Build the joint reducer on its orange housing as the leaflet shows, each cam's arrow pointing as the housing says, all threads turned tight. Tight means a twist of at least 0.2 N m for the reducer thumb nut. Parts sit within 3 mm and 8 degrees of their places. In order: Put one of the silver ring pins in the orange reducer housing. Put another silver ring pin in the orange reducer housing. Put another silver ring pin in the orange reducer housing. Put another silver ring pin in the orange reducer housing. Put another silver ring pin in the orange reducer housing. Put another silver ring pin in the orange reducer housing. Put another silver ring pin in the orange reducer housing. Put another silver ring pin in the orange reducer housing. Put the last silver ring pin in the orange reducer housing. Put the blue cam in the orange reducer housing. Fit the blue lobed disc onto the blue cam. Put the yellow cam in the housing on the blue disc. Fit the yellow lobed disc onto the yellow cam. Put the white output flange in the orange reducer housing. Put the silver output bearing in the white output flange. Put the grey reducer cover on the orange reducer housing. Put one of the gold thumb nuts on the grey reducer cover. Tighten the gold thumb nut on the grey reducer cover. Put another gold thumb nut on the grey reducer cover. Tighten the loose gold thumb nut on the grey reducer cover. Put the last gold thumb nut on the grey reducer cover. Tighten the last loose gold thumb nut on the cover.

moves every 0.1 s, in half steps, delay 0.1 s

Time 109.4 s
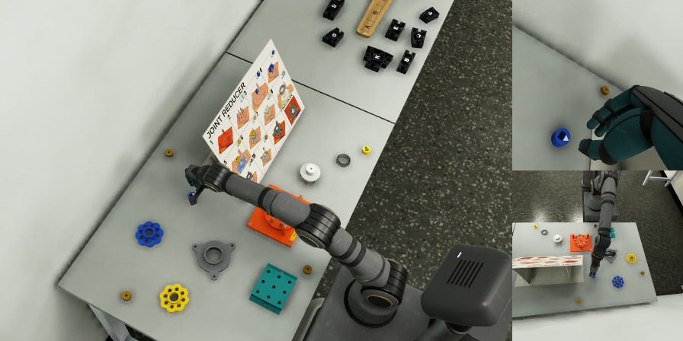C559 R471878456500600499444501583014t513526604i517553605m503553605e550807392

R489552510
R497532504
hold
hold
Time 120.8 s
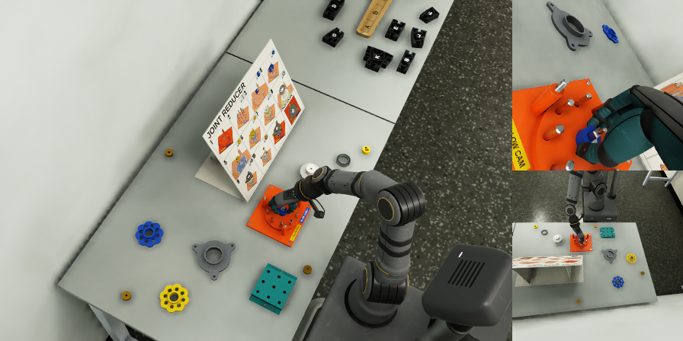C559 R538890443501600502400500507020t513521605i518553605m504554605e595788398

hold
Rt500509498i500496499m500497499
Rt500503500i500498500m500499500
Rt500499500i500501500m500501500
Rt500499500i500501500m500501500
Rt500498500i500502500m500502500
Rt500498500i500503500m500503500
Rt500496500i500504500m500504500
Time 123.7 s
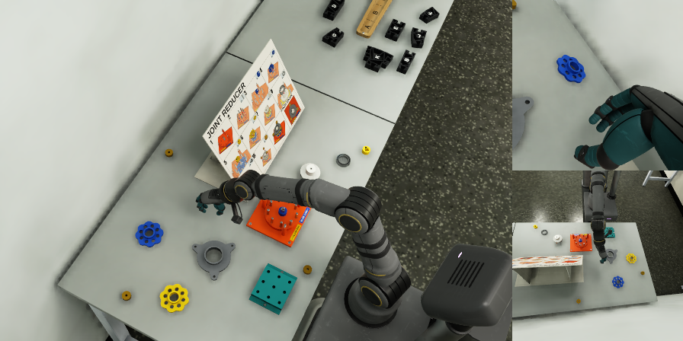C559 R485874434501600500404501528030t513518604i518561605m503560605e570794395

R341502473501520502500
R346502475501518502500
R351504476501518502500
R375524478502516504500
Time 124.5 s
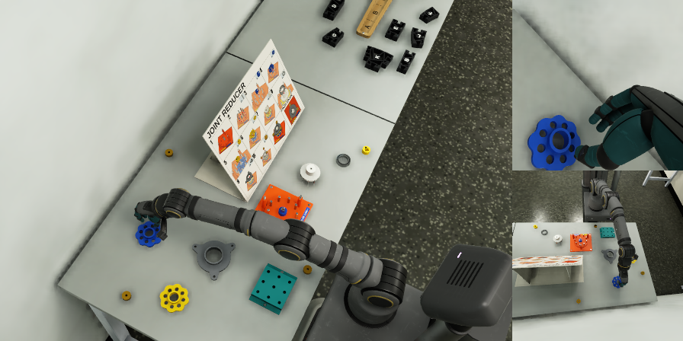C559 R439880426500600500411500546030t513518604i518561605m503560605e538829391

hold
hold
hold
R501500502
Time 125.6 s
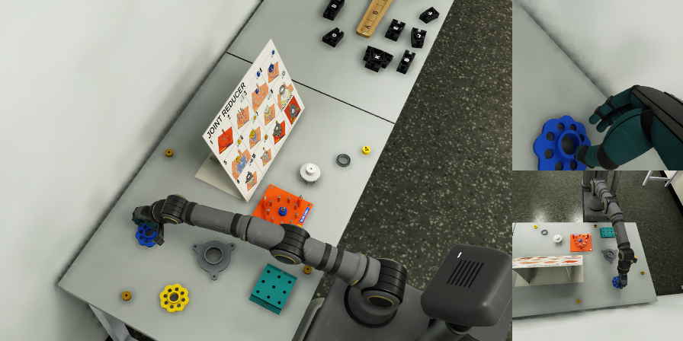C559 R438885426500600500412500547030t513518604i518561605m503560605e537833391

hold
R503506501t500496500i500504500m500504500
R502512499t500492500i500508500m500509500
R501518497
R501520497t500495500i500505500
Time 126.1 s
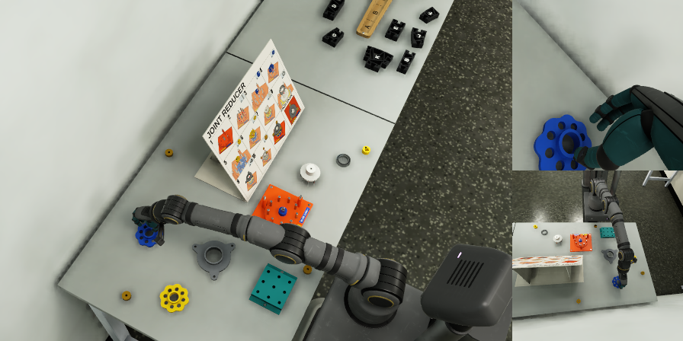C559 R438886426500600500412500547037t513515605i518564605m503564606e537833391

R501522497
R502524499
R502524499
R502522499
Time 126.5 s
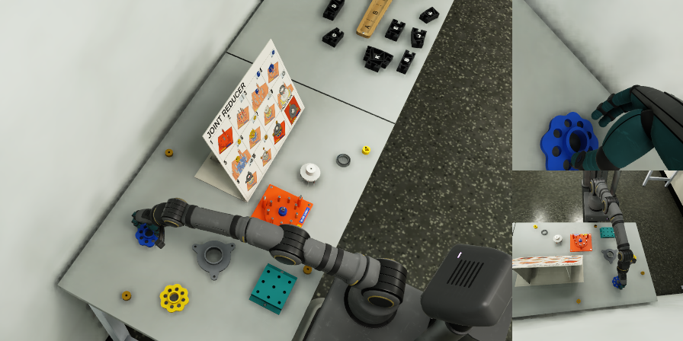C559 R438889425500600500412500547046t513510605i518569605m503569605e536833391

R502520499
R503518501
R501516502
R501514502
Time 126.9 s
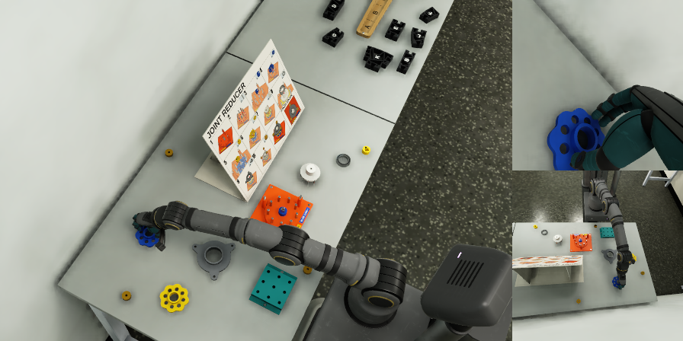C559 R438893425500600500412500547046t513510605i518569605m503569605e536834391

R501510502
hold
hold
hold
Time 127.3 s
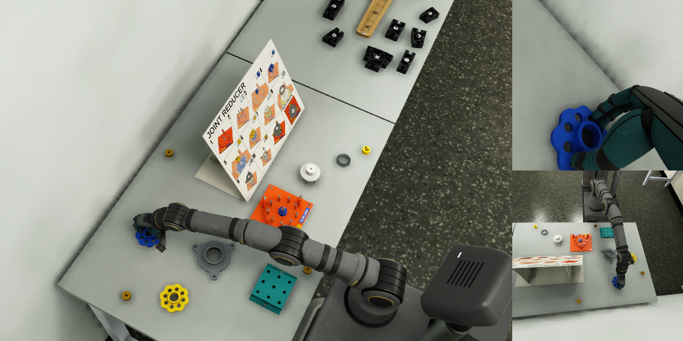C559 R438895425500600500412500547046t513510605i518569605m503569605e536835391

Rt500504500i500497500m500497500
Rt500506500i500495500m500495500
Rt500506500i500495500
Rt500505500i500495500m500495500
Rt500504500i500495500m500495500
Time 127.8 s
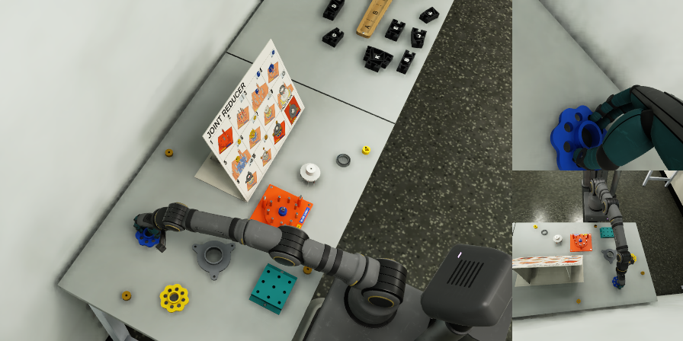C559 R438895425500600500412500547037t513515605i518564606m503565605e536835391

Rt500504500i500494500m500495500
Rt500504500i500494500m500495500
Rt500499500i500499500m500495500
Rt500501500i500497500m500499500
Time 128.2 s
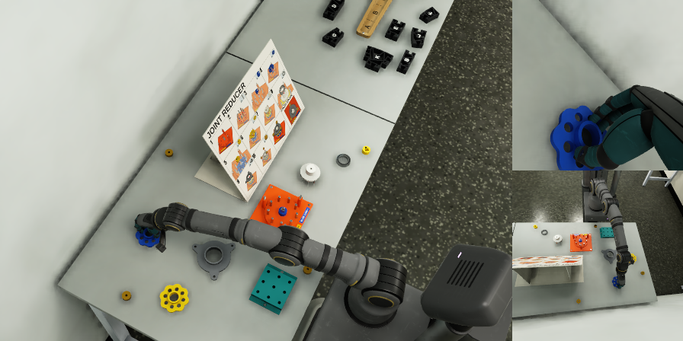C559 R438895425500600500412500547030t513517605i518560606m503560605e536835391

Rt500507499i500495499
Rt500510498i499494498m500500499
Rt500510498m500499499
Ri499494498m500498499
Ri500493499
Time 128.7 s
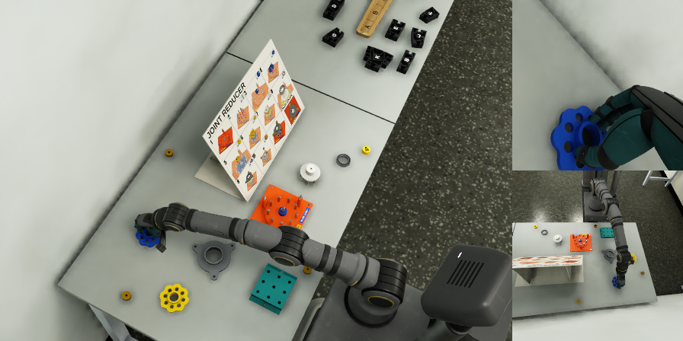C559 R438895425500600500412500547029t513518604i518560605m503560605e536835391

R500498500
R500484500
R500468500
R501440502
R502420504
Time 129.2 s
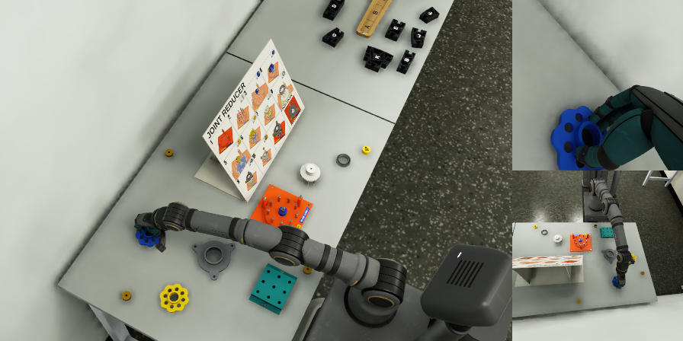C559 R438894425500600500412500547029t512518604i518560606m503560605e536834391

R513400504500498500500
R530396507500494500500
R564416512500490500500
R596446517500484500500
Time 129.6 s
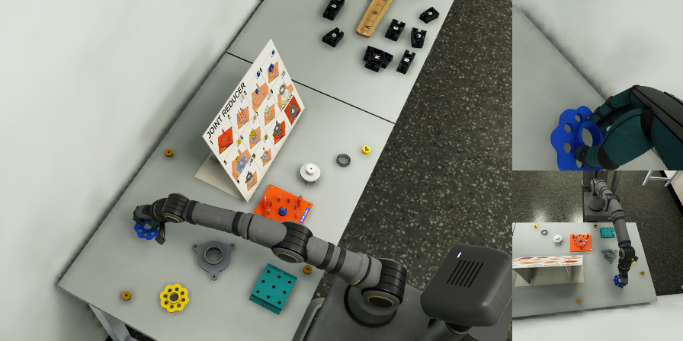C559 R439880426500600500411500546029t512518604i518560606m503560605e538827391

R624474520500480500500
R644490524499478498500
R654496525499476498500
R659498527499476498500
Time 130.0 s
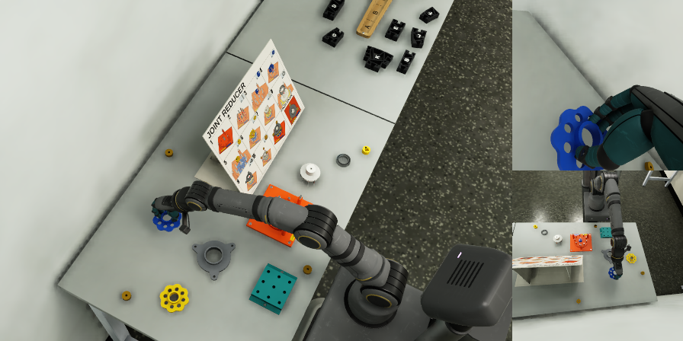C559 R456873429499600500407499538029t512518604i518560606m503560605e551806392

R660500529499474498500t502509499
R660500529499474498500
R660500529499474498500
R660500529499474498500
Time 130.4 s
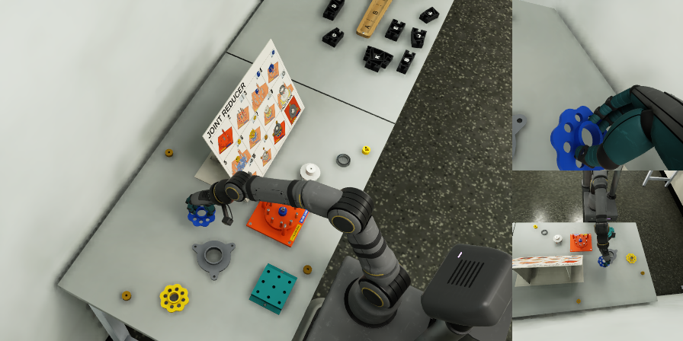C559 R481873433499600500403499525029t513518605i518560606m503560605e570794397

R661500531499474498500
R661500531499474498500
R659500532499476498500
R658500530497476499500
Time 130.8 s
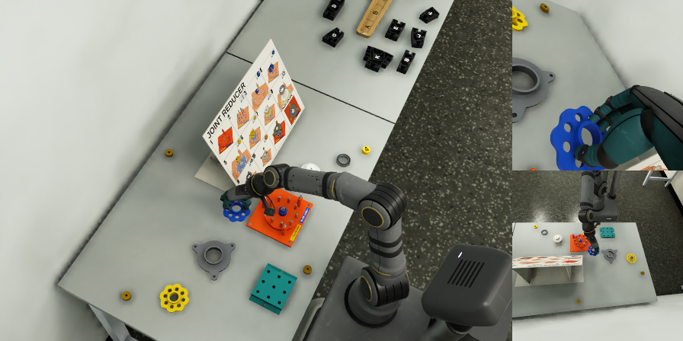C559 R506873437500600501401500512029t513518605i518560606m503560605e587788396

R649504528498476501500
R634512526498478501500
R602524520498482501500
R568534515
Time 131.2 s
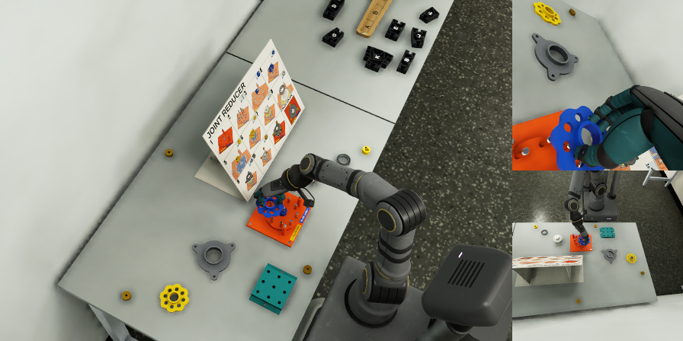C559 R530874441500600501400500499029t513518605i518560606m503560605e594785391

R533532508
R513522504t500509498
hold
hold
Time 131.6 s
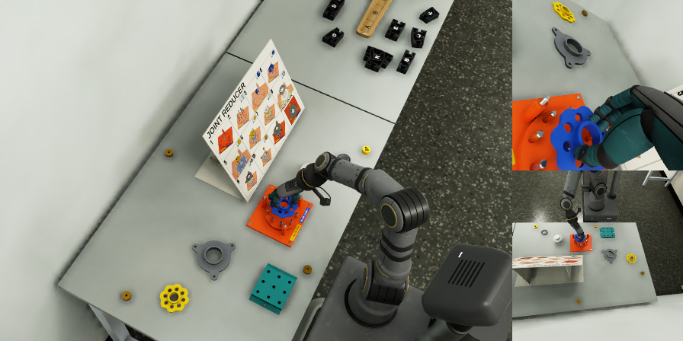C559 R538879443499600500400499494029t513518605i518560606m503560605e596786393

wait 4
R498500501
hold
hold
R498510501497498499500
R498518501
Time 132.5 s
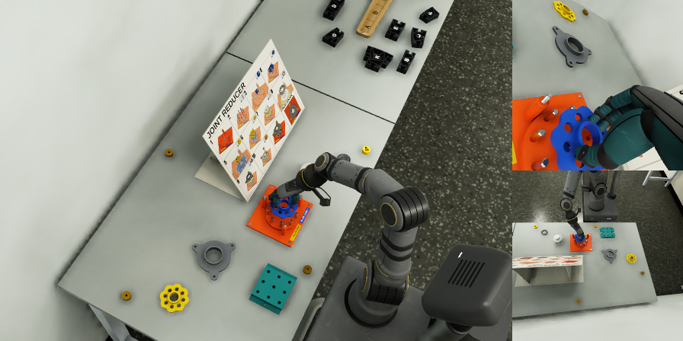C559 R538879443500600500400500494029t513518605i518560606m503560605e596786394

R498526501496496500500
R498526501
R501522502499498503500
R503518501503500505500
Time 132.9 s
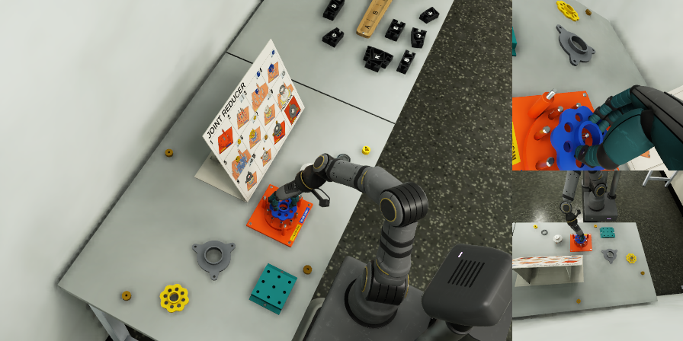C559 R538883443500600498400500493029t513518605i518560606m503560605e597787397

R504514500505500509500
R504512498505500511500
R504510498
R502508499503500505500
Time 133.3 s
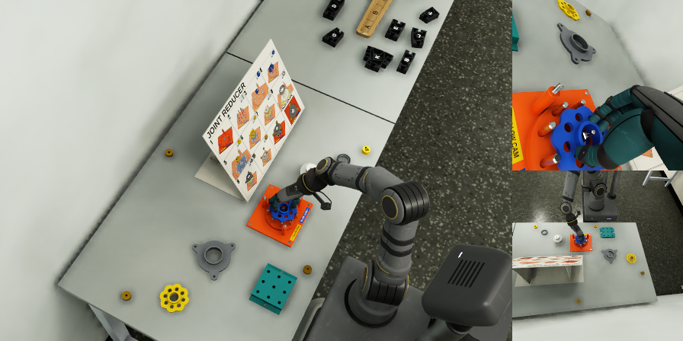C559 R539886443495600500400495492029t513518605i518560606m503560605e598788399

R500506500
R498504501
R498504501
R496502502
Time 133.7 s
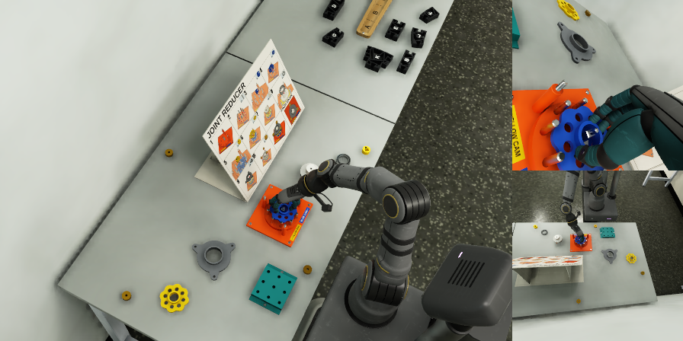C559 R539887443494600501400494492029t513518605i518560606m503560605e599788399

R496502502499500498500
R495502503497500495500
R495502503496500493500
R495502503495500491500
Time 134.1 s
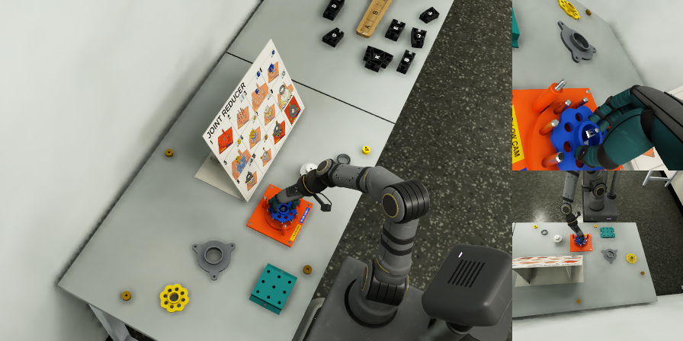C559 R538887443495600500400495492029t513518605i518560606m503560605e598789400

R496502502496500493500
R498502501496500493500
R500502500
R500502500
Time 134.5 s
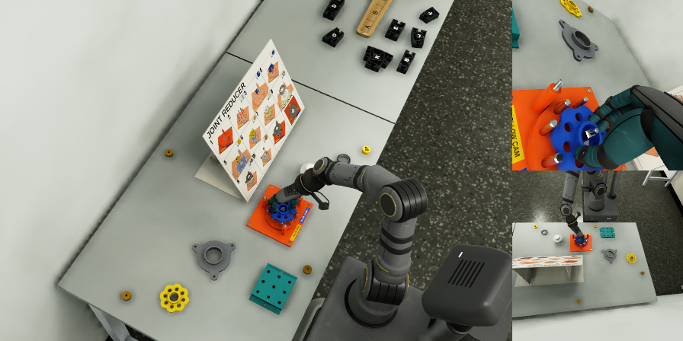C559 R538887443499600498400499492029t513518605i518559606m503559605e597789401

hold
hold
R500510500502500499500
R499518498504500498500
R499518498
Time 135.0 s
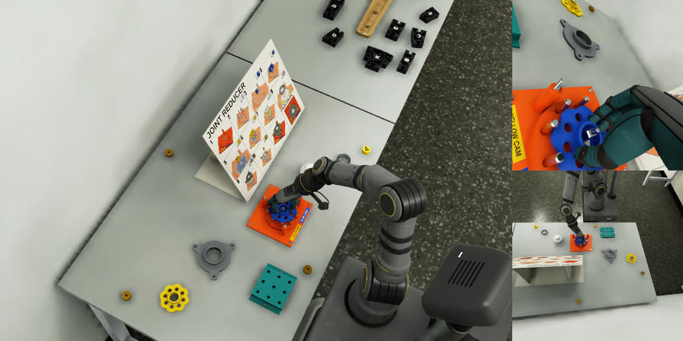C559 R538888443500600498400500492029t513518605i518559606m503560605e597789401

hold
hold
hold
hold
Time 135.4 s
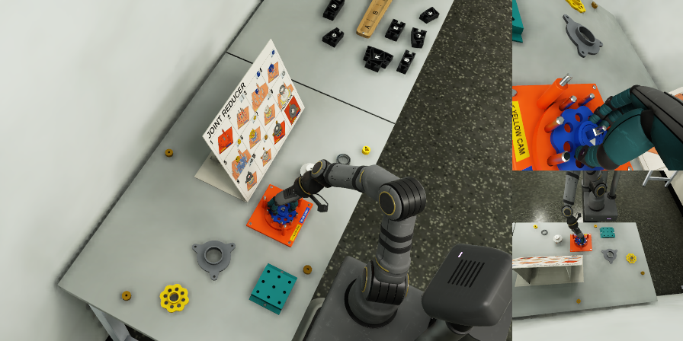C559 R538890443501600499400501492029t513518605i518559606m503560605e597790402

Rt500505499i500497499m500499500
Rt500501500i500499500m500499500
Rt500499500i500501500m500501500
Rt500498500i500502500m500502500
Rt500498500i500502500m500503500
Rt500497500i500503500m500503500
Rt500498500i500503500
Rt500499500
R498492501
R498478501
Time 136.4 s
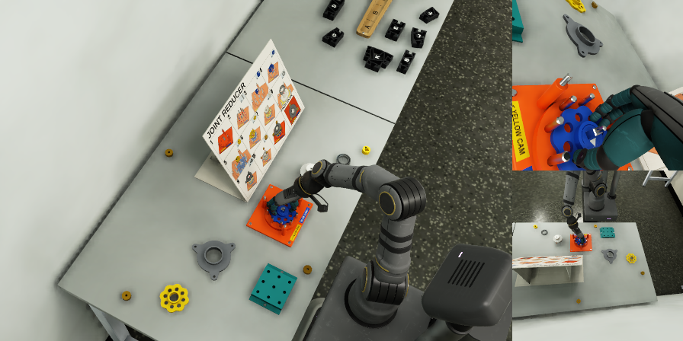C559 R538890443501600499400501492037t513514605i518565606m503563605e597790402

R499456503i499500500
R501434502t500501500
R516424514500508500500i500499500
R546428537500520500500m501501500
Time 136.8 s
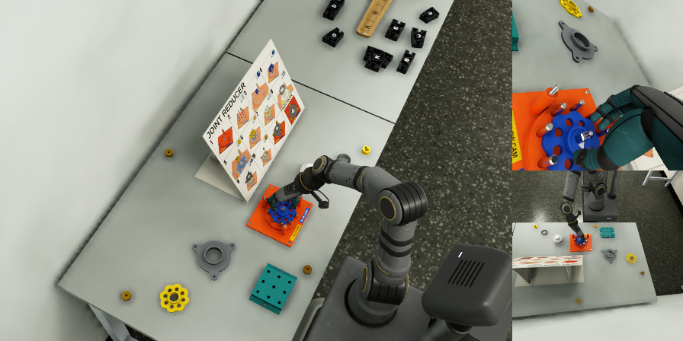C559 R538885443501600499400500492037t513514605i518565606m503564605e596788398

R577446564500534500500
R602468587500546500500
R616486601500552500500
R623494606500554500500
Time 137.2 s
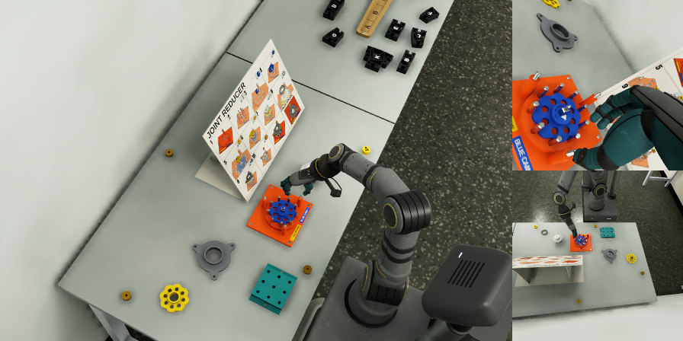C559 R550875453500600500401500510037t513515605i518564606m504564605e597785391

R626498607502556499500
R627500606502556499500
R627500606502556499500
R627500609502556499500
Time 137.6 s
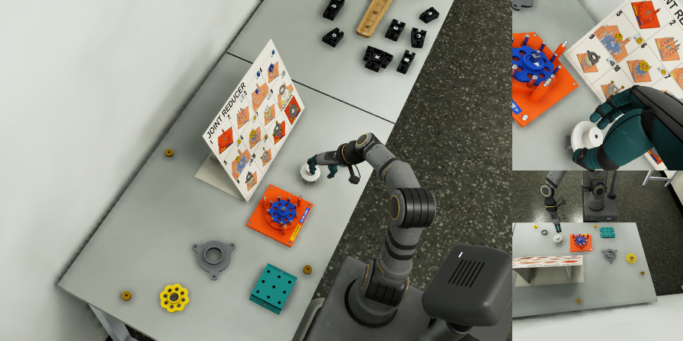C559 R567874467500600500407500536037t513515605i518564606m504564605e601787395

R627500609502556499500
R626500607502556499500
R626502607502556499500
R626502607502556499500
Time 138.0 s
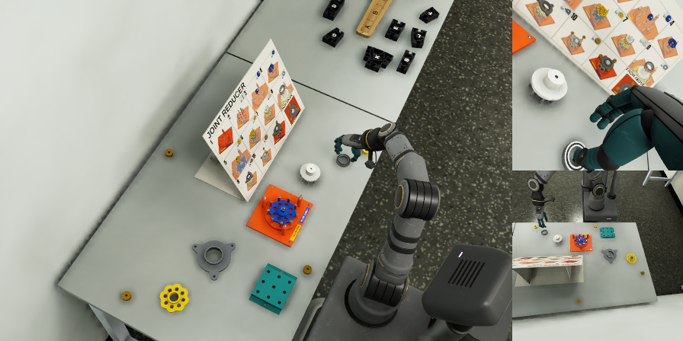C559 R590874486500600500424500565037t513515605i518564606m504564605e606790402

R611518596500548500500
R588542577500540500500
R557560552502526499500e529542544
R530564528
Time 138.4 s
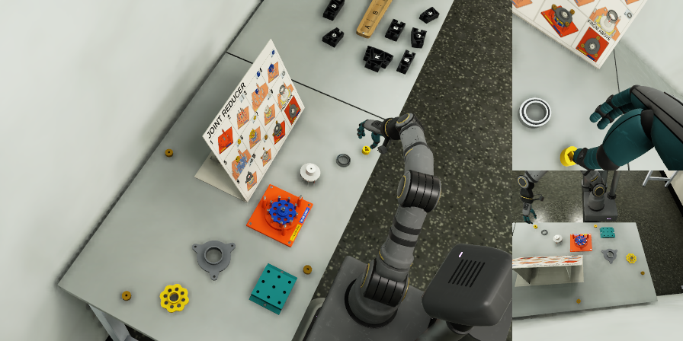C559 R607878500500600499443500582037t513515605i518564606m504564605e610796411

R510550511502506499500
R502530504
hold
hold
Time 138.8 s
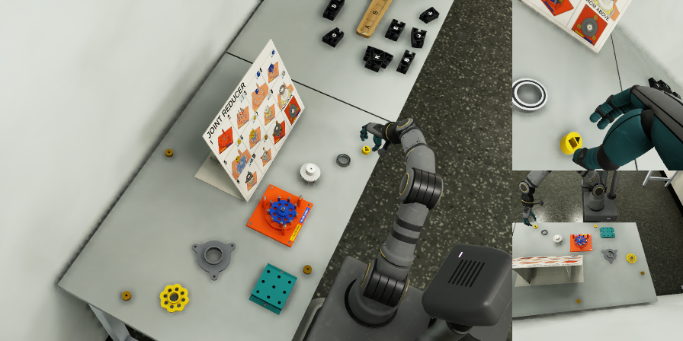C559 R610886503500600500447500585037t513515605i518564606m504564605e613801415

hold
R497500499
R497502499t500499500i500501500
R497512499
R496526502
R496538502
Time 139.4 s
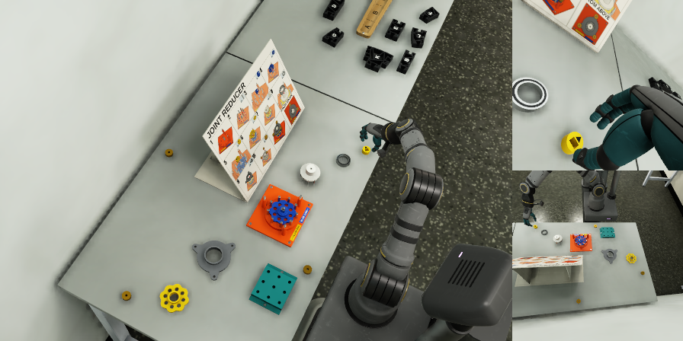C559 R610886503500600500447500585037t513514605i518564606m504564605e614801415

R496544502
R498540501
R497536499
R498524501
